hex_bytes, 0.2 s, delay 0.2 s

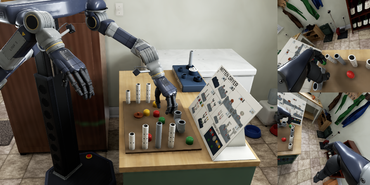R -202 387 731, 0 100 0, 86 0 -52, 96, tips 15 -12 123, 21 106 124, 4 106 125, -13 107 122, -28 104 102. L 114 580 918, -1 100 0, -68 0 73, 40, tips 15 -20 124, 24 -74 125, 7 -75 126, -10 -40 66, -21 -39 59. Base. Camera 756, 0 48 88, 100 -1 0

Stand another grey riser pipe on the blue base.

8008008008008008000008008008008008008008008008008008008008008008008BB79980D8007F782B95D800800800800800800800800800800800800800800800800800800
